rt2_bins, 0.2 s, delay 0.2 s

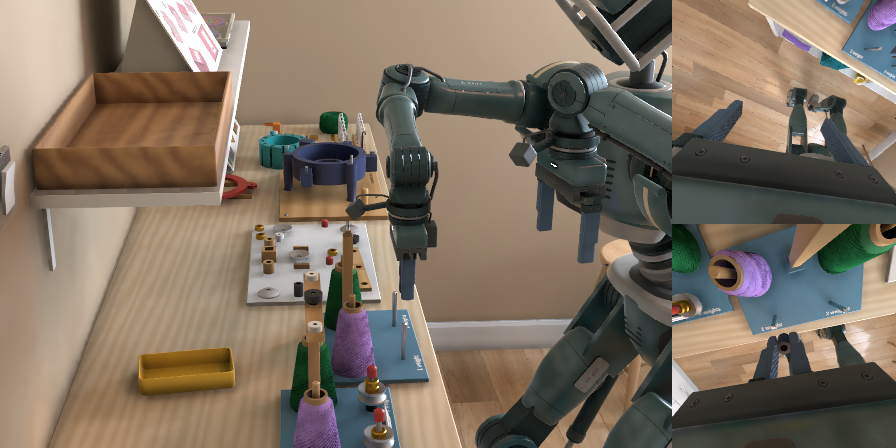R 445 37 129, 0 0 -100, -22 -98 0, 16. L 307 286 301, 0 0 -100, 0 -100 0, 110. Base. Camera 962 1451 830, -25 -90 -36, -96 27 0

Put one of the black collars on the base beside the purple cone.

0 128 129 125 128 128 128 231 128 128 128 128 128 128 0 128 128 128
